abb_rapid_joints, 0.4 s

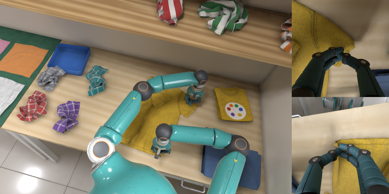R joints 127 29 -77 119 97 -89 12, 309 50 808, 0 -6 -100, -27 96 -6, 0, tips 0 -5 142, 12 5 144, -12 5 144. L joints 124 36 -80 53 -82 89 -31, 655 53 827, 0 -5 -100, 26 -96 5, 0, tips 0 -1 140, 12 1 142, -12 -1 143. Torso joints 318. Base. Camera -34 -20 1842, 47 26 -84, 56 -83 6
T_ROB_R: MoveAbsJ [127.0,29.3,-77.2,119.3,97.5,-89.2,11.6], vmax, fine, tool0;
T_ROB_R: g_MoveTo 0.0;
T_ROB_R: Set_thumb [0.0,-4.5,141.6];
T_ROB_R: Set_index [11.5,4.7,144.2];
T_ROB_R: Set_middle [-11.5,4.7,144.0];
T_ROB_L: MoveAbsJ [124.3,35.8,-79.5,52.9,-81.6,89.3,-30.6], vmax, fine, tool0;
T_ROB_L: g_MoveTo 0.0;
T_ROB_L: Set_thumb [0.0,-1.1,139.9];
T_ROB_L: Set_index [11.5,0.7,142.3];
T_ROB_L: Set_middle [-11.5,-0.5,142.8];
Set_torso [317.7];
Set_base [0.0,0.0,0.0];

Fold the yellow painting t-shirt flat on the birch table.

T_ROB_R: Set_thumb [0.0,16.5,128.6];
T_ROB_R: Set_index [11.5,-11.8,135.9];
T_ROB_R: Set_middle [-11.5,-11.9,135.8];
T_ROB_L: MoveAbsJ [124.4,34.5,-80.0,51.4,-82.0,89.6,-30.9], vmax, fine, tool0;
T_ROB_L: g_MoveTo 5.5;
T_ROB_L: Set_thumb [0.0,12.9,144.6];
T_ROB_L: Set_index [11.5,-12.2,146.8];
T_ROB_L: Set_middle [-11.5,-11.6,146.9];
